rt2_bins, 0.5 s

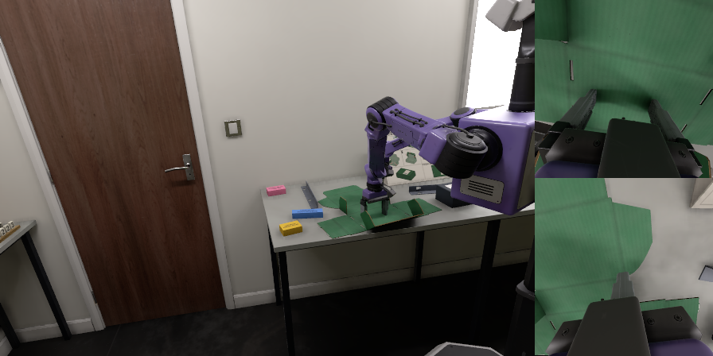R 620 -91 51, 13 -3 -99, -22 -98 0, 0. L 496 73 15, 0 0 -100, -21 -98 0, 94. Base. Camera -370 1048 695, 83 -44 -35, -50 -86 -10

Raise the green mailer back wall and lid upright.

0 128 128 128 128 128 128 255 128 128 122 132 125 130 0 128 128 128
